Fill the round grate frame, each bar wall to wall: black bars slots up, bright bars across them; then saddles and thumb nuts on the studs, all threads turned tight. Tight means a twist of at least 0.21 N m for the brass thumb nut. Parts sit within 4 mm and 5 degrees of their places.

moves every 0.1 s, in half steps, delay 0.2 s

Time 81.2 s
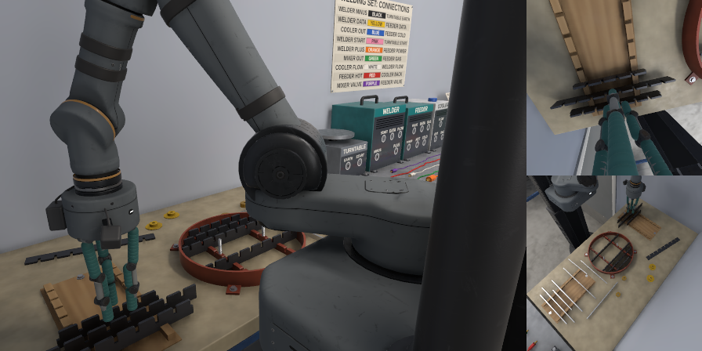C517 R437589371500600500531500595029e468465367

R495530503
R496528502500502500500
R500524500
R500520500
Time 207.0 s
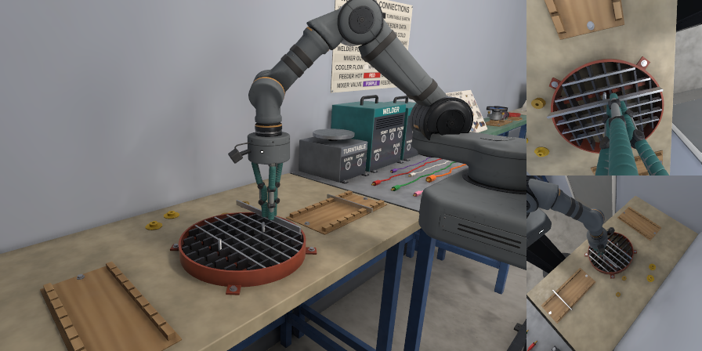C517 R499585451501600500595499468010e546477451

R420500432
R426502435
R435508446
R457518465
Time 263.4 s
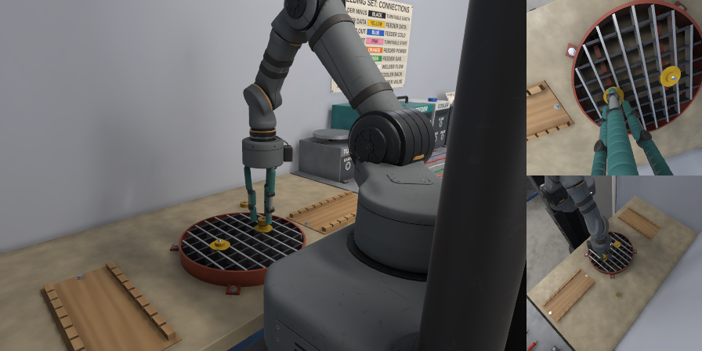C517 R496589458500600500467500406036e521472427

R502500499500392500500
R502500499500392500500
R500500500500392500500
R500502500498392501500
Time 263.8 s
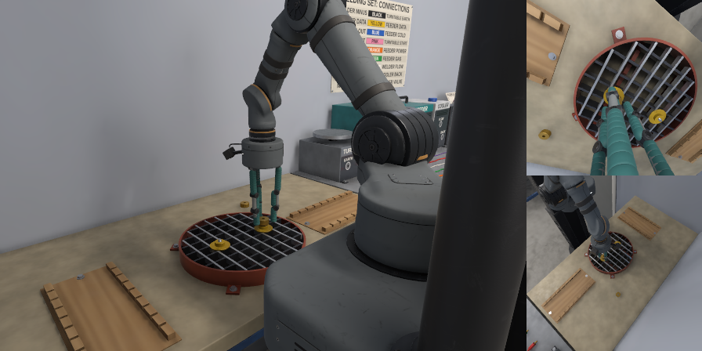C517 R496589458500600500549500413038e521472427

R500500500498390501500
R500500500500392500500e509504496
R500500500500392500500
R500500500498392501500
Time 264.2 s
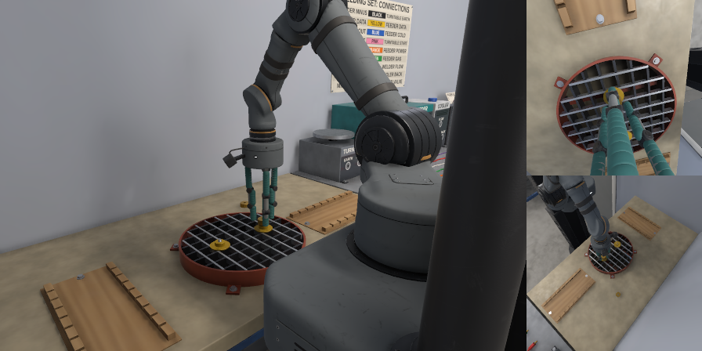C517 R497589458500600500598500478038e522473427

R500500500498392501500
R500500500500392500500
R500500500500392500500
R500500500500390500500
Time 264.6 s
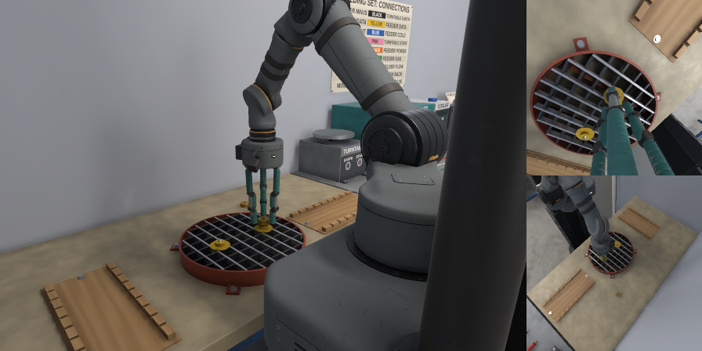C517 R497589458500600500582500557038e523474427

R500500500500390500500
R500500500498392501500
R500500500498392501500
R500500500500392500500
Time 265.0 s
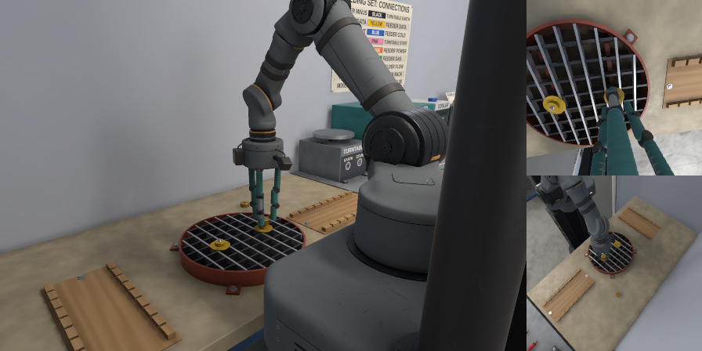C517 R497589458500600500512500599038e523474426

R500500500500390500500
R500500500500390500500e505504497
R500500500500392500500
R500500500500392500500
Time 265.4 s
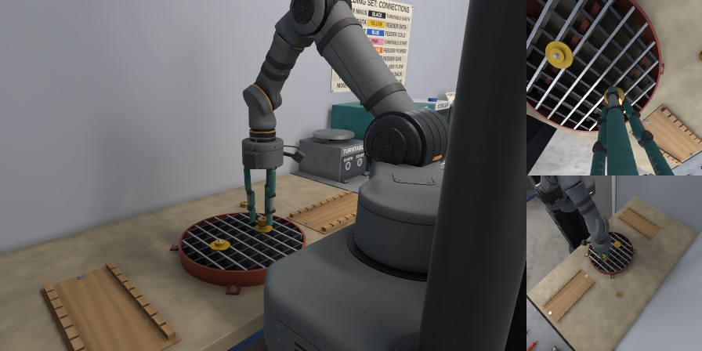C517 R496589458500600500434500575038e524474426

R498500501500398500462
R500500500500432500500
R500500500500470500500
R501500502500490500500
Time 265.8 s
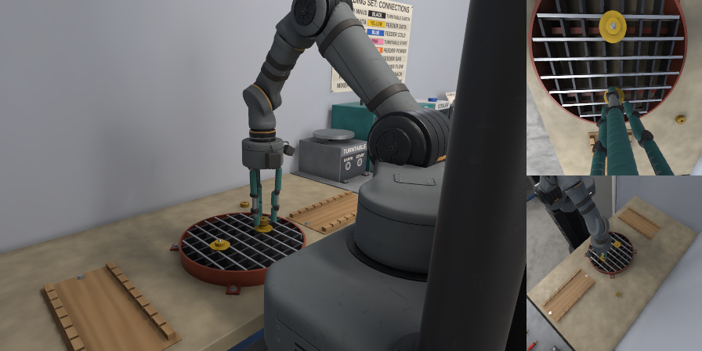C517 R496589458500600500400500503037e524475426

hold
hold
R500500500502548499500
R500500500502596499500
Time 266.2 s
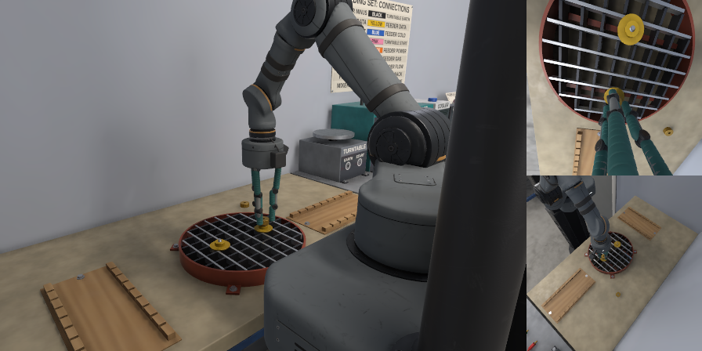C517 R496589458500600500401500489028e524475426

R501500502500610500500
R501500502500610500500e504504500
R500500500500610500500
R500500500500610500500
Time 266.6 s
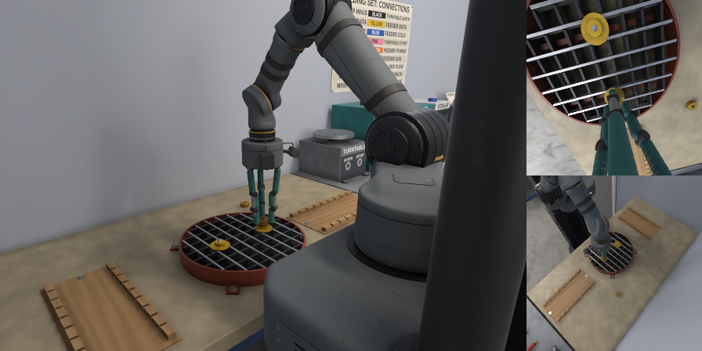C517 R496589458500600500410500544028e524474426

R500500500500610500500
R500500500500612500500
R501500502500610500500
R500500500502610499500
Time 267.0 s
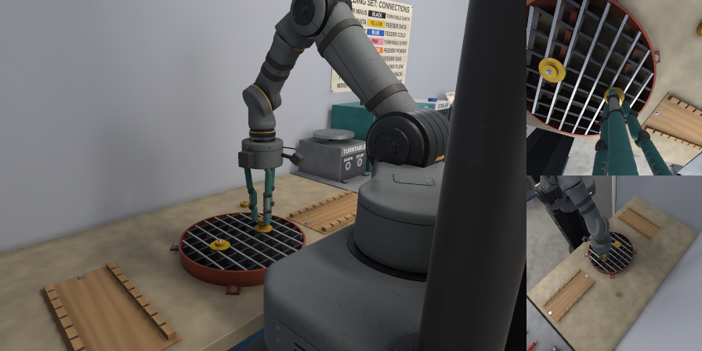C517 R496589458500600500474500597028e524474426

R500500500502610499500
R500500500500610500500
R500500500500612500500
R500500500500612500500
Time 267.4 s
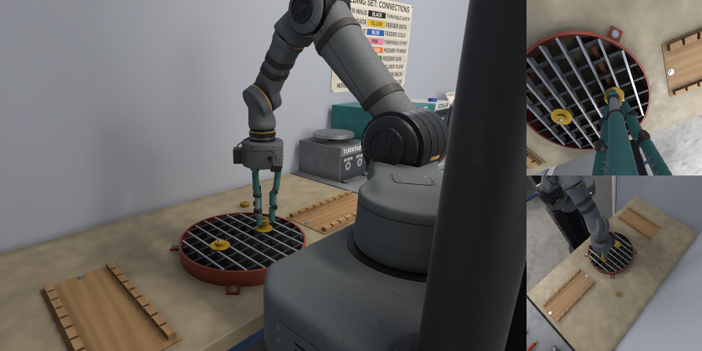C517 R496590458500600500555500583028e523474426

R500500500500610500500e501504502
R500500500500610500500
R500500500500610500500
R500500500500610500500
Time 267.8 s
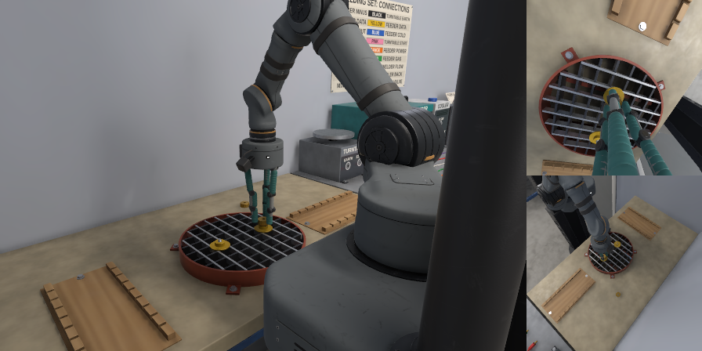C517 R496590458500600500599500513028e523473427

R500500500500610500500
R500500500500610500500
R500500500502610499500
R500500500500612500500
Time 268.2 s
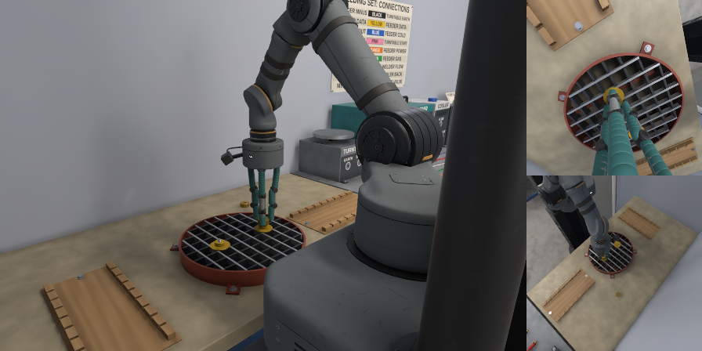C517 R497590458500600500575500434028e522473427

R500500500500612500500e500500500
R500500500499610498500
R500500500500610500500
R500500500500596500510
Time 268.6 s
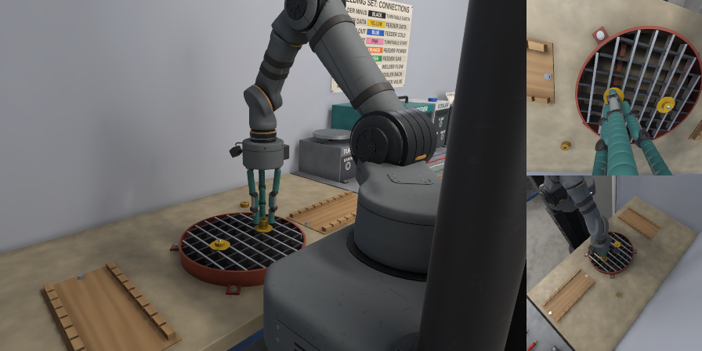C517 R497590458500600500500500400028e521472427

R500500500499516498500
R500500500499432498500
R500500500500396500500
R500500500501390502500
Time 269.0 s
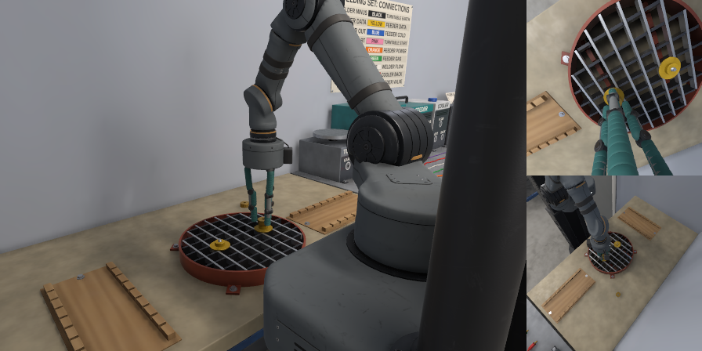C517 R497590458500600500449500414034e520472427

R500500500500388500500
R501500502500390500500
R498500501498390501500e509508500
R500500500498390501500
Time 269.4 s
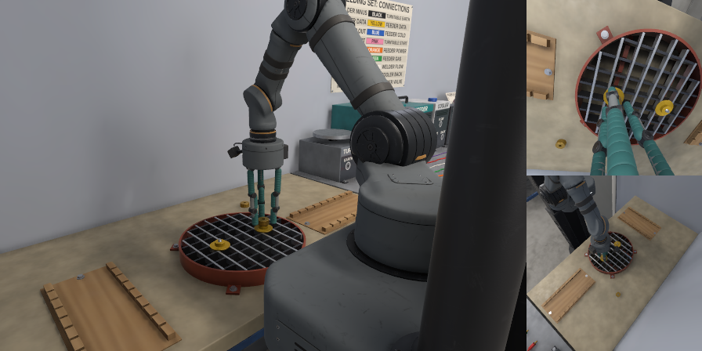C517 R497590458500600500528500404038e521472427

R502500499500390500500
R500500500500390500500
R498500501500390500500
R500500500498390501500
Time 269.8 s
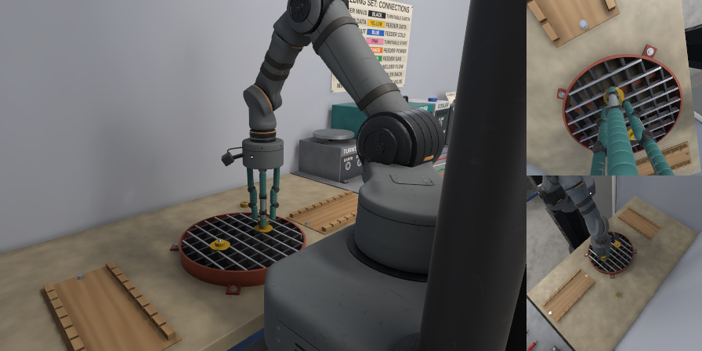C517 R497590458500600500590500457038e522473427

R500500500498390501500
R500500500500390500500
R500500500500392500500
R502500499500392500500
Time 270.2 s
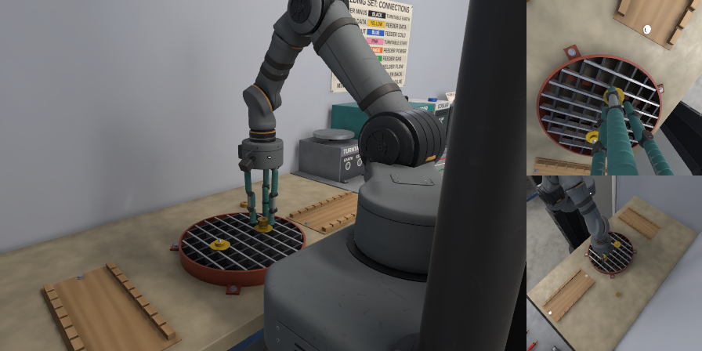C517 R496590458500600500592500540038e523474427

R500500500500390500500
R500500500498390501500
R500500500497390499500e508506498
R500500500500390500500
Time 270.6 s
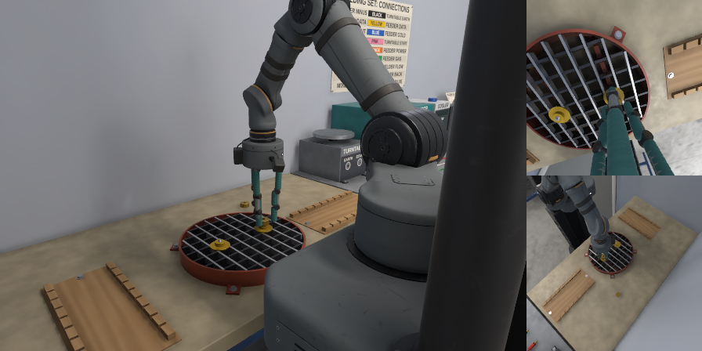C517 R496590458500600500531500595038e523474426

R502500499500390500500
R500500500500390500500
R498500501500390500500
R500500500500390500500
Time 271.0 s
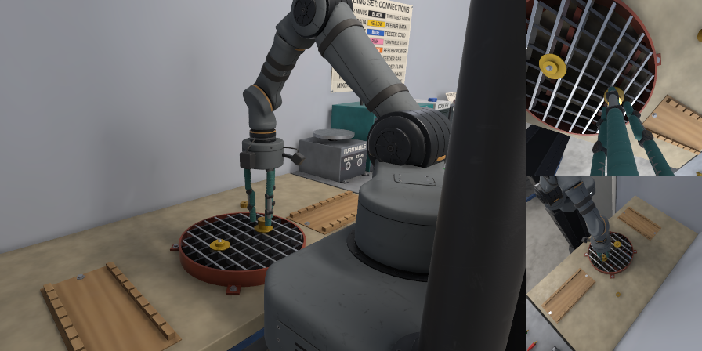C517 R497590458500600500449500586038e524475426

R500500500500390500500
R500500500500396500462
R500500500500430500500
R500500500500470500500
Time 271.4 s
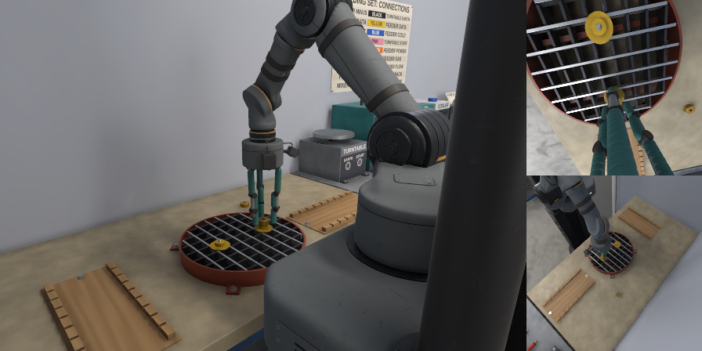C517 R497590458500600500402500519038e524475426

R500500500500492500500
R501500502500498500500
hold
hold
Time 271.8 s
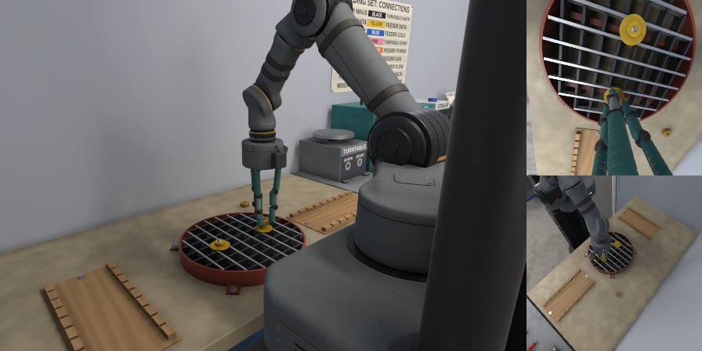C517 R496590458500600500401500486029e524475426

hold
hold
R500500500500548500500
R500500500500596500500
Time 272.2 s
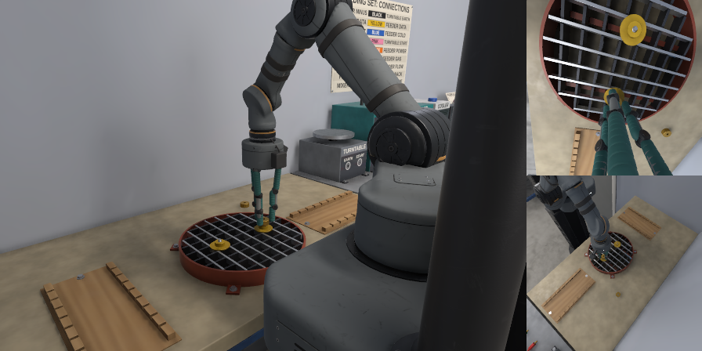C517 R496590458500600500401500486029e524475426

R501500502500610500500
R501500502500610500500e503504501
R500500500500610500500
R500500500500610500500
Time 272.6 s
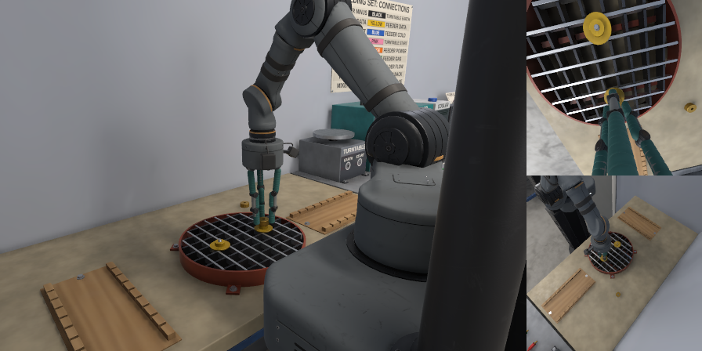C517 R496590458500600500409500541029e524474426

R500500500500612500500
R500500500500612500500
R500500500500612500500
R500500500500612500500
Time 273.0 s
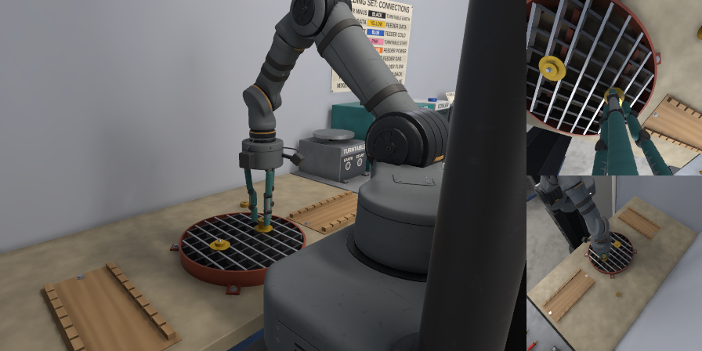C517 R496590458500600500471500596029e524474426

R500500500500610500500
R500500500500610500500e501504502
R500500500499610498500
R500500500500610500500
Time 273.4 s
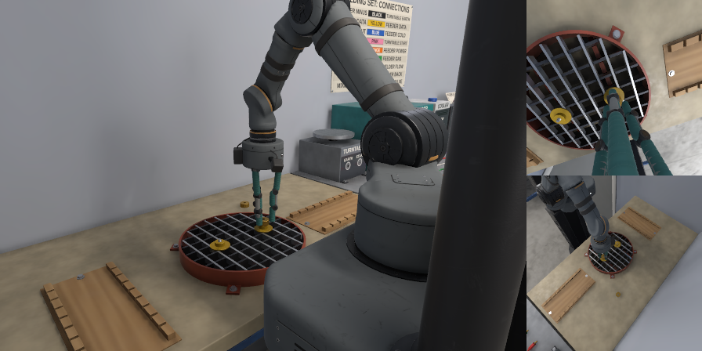C517 R497590458500600500544500590029e523474427

R500500500500612500500
R500500500500612500500
R500500500500610500500
R500500500499610498500
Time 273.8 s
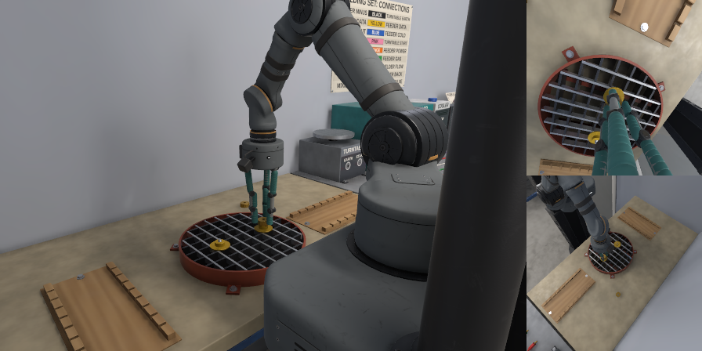C517 R497590458500600500599500515029e523474427

R500500500499610498500
R500500500500610500500e500502500
R500500500500610500500
R500500500500612500500
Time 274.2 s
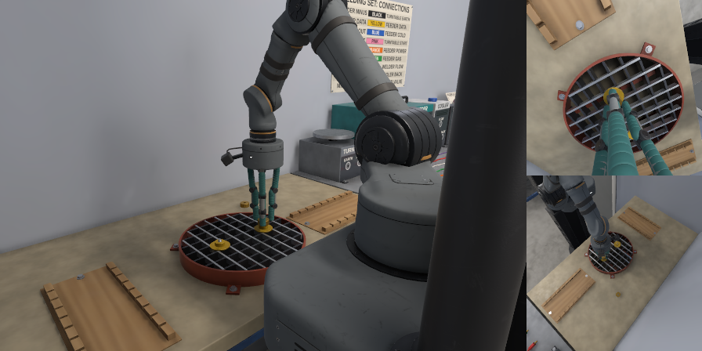C517 R497590458500600500577500436029e522473427

R500500500500612500500
R500500500500610500500
R500500500500610500500
R500500500499596498510
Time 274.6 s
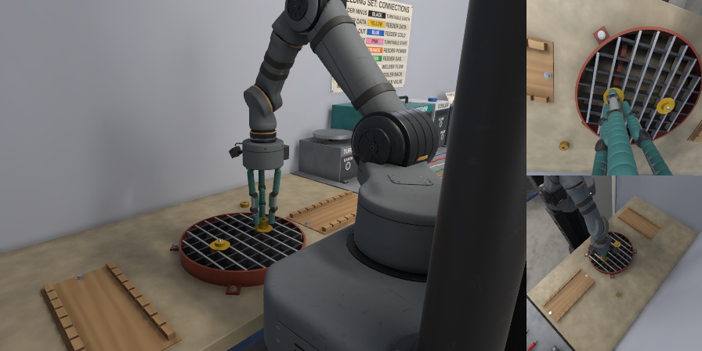C517 R497590458499600500502500400029e521472427

R500500500499518498509
R500500500500432500500
R500500500500394500500e510506498
R500500500500390500500
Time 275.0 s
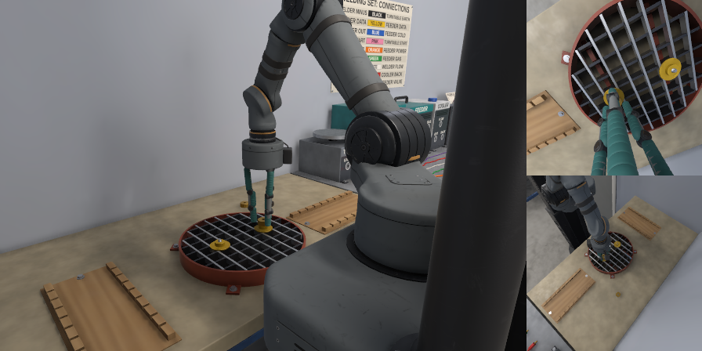C517 R496590458500600500450500414037e520472427

R500500500500390500500
R498500501498390501500
R500500500498390501500
R502500499499390503500
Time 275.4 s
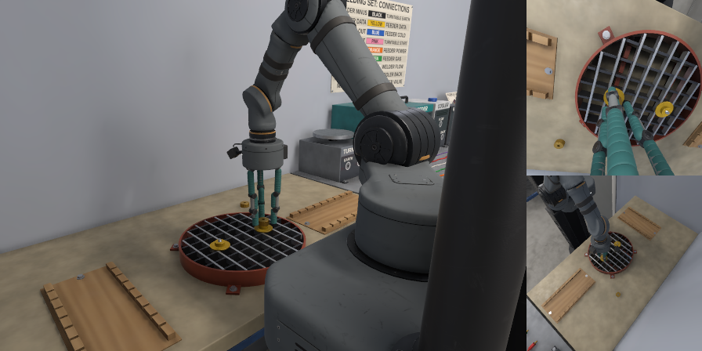C517 R497590458500600500530500404038e521473427

R500500500501390502500
R500500500500390500500
R500500500499390498500
R501500502500390500500
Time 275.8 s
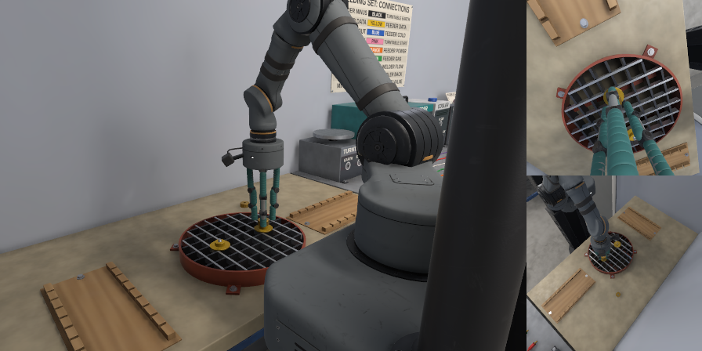C517 R497590458500600500591500459038e522473427

R500500500498390501500
R500500500498390501500
R498502501500390500500e506510499
R500502500500390500500
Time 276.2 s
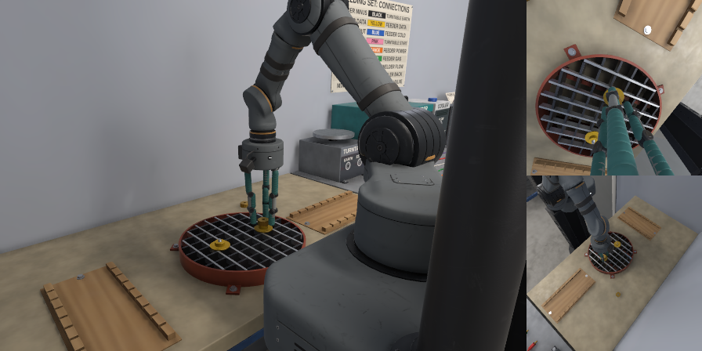C517 R497590458500600500591500541038e522473427

R502500499500390500500
R500498500500390500500
R498500501500390500500
R500500500498392501500
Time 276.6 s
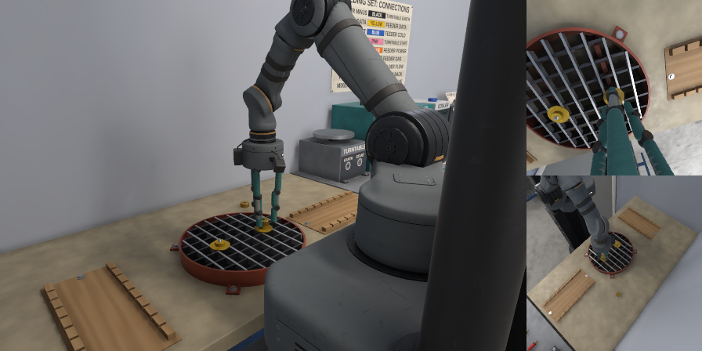C517 R497590458500600500529500596038e524475426

R500500500500392500500
R500500500500390500500
R500500500500390500500
R501500502500390500500
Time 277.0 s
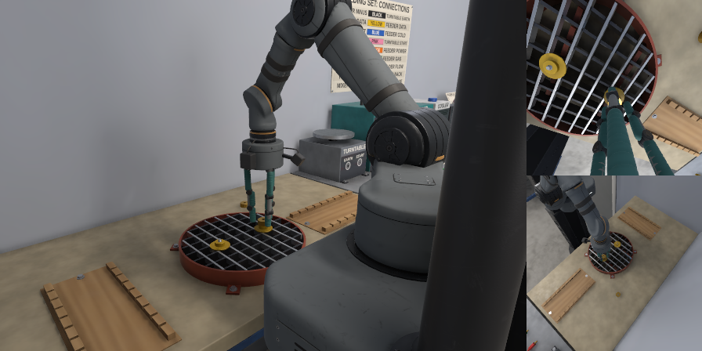C517 R496590458500600500448500586038e524475426

R500500500500390500500
R500500500500396500462
R500500500500430500500
R500500500500470500500
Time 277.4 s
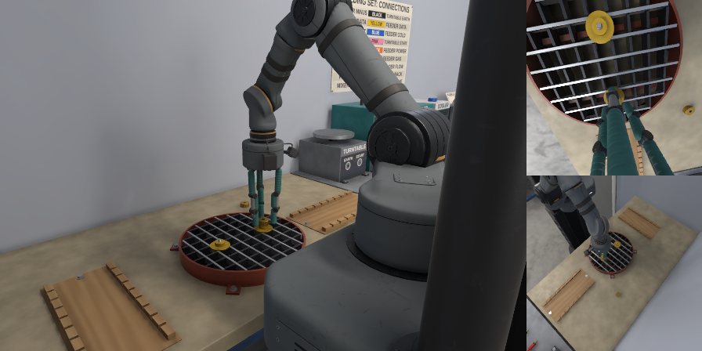C517 R497590458500600500402500518038e524475426

hold
hold
R500500500500500500500
hold
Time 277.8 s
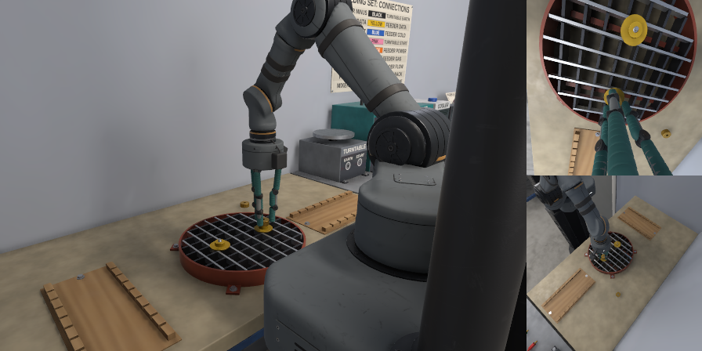C517 R496590458500600500401500485029e524475426

hold
R501500502500548500500
R501500502500596500500e503504501
R500500500500610500500
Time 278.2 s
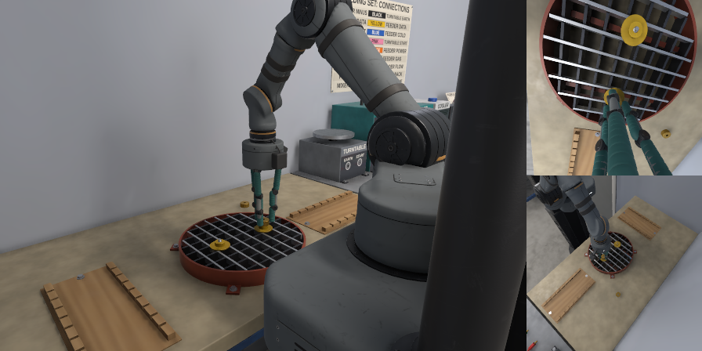C517 R496590458500600500401500484028e524475426

R500500500500610500500
R500500500499612498500
R500500500499612498500
R500500500500612500500
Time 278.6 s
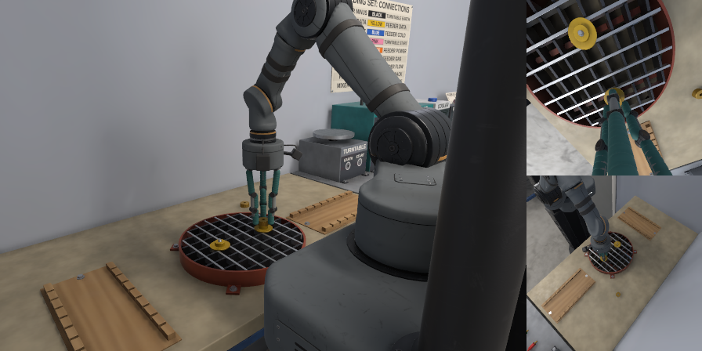C517 R496590458500600500413500550028e524475426

R500500500500610500500
R500500500500610500500e500502500
R500500500499612498500
R500500500499612498500
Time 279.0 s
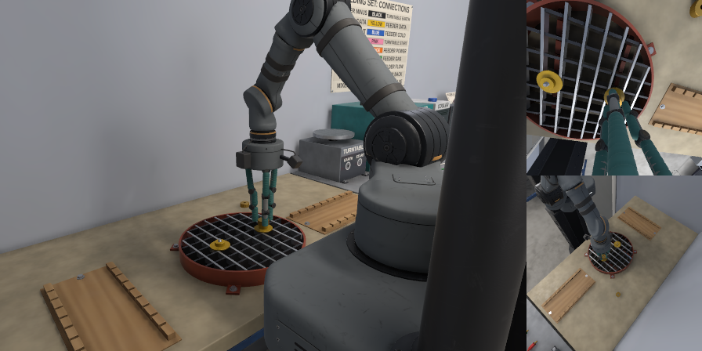C517 R496590458500600500481500598028e523474427

R500500500500612500500
R500500500500610500500
R500500500500610500500
R500500500500612500500e501504502
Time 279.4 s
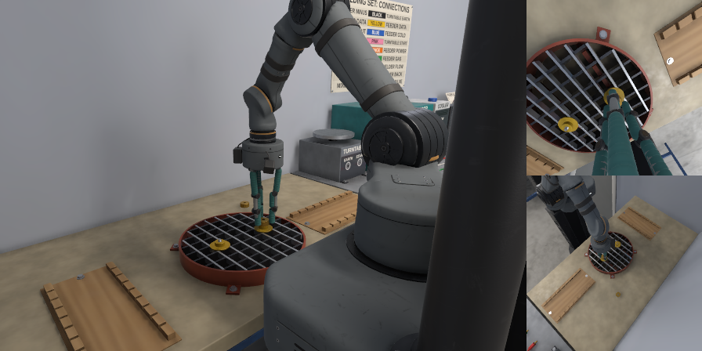C517 R497590458500600500570500571028e523474427

R500500500499612498500
R500500500499610498500
R500500500500610500500
R500500500500612500500
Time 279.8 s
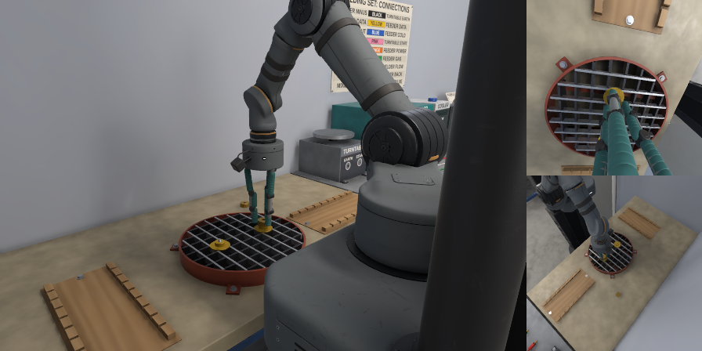C517 R497590458500600500600500505028e523474427

R500500500499612498500
R500500500499612498500
R500500500500610500500
R500500500499610498500
